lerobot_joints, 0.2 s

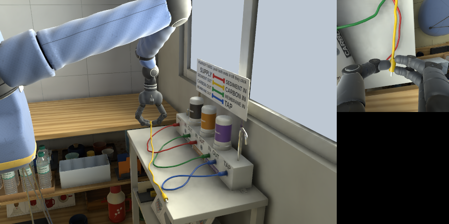R joints 110 9 -119 103 -60 14 26, 703 82 84, -1 1 -100, -91 42 1, 7, tips 0 -16 158, 15 13 160, -15 14 160. Torso joints 575. Base. Camera 110 -1188 641, 45 83 -33, 88 -48 0
{"j1.pos": 109.8, "j2.pos": 9.4, "j3.pos": -119.0, "j4.pos": 102.6, "j5.pos": -60.5, "j6.pos": 13.8, "j7.pos": 26.4, "grip.pos": 5, "thumb_x.pos": 0.0, "thumb_y.pos": -16.0, "thumb_z.pos": 157.9, "index_x.pos": 15.2, "index_y.pos": 13.2, "index_z.pos": 159.8, "middle_x.pos": -15.2, "middle_y.pos": 14.3, "middle_z.pos": 159.9, "t1.pos": 575.4, "forward.pos": 0.0, "left.pos": 0.0, "turn_left.pos": 0.0}

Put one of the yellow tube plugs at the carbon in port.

{"j1.pos": 110.0, "j2.pos": 10.6, "j3.pos": -118.0, "j4.pos": 97.7, "j5.pos": -63.6, "j6.pos": 16.4, "j7.pos": 33.1, "grip.pos": 0, "thumb_x.pos": 0.0, "thumb_y.pos": -6.5, "thumb_z.pos": 153.4, "index_x.pos": 15.2, "index_y.pos": 4.7, "index_z.pos": 155.2, "middle_x.pos": -15.2, "middle_y.pos": 4.9, "middle_z.pos": 155.4, "t1.pos": 575.3, "forward.pos": 0.0, "left.pos": 0.0, "turn_left.pos": 0.0}
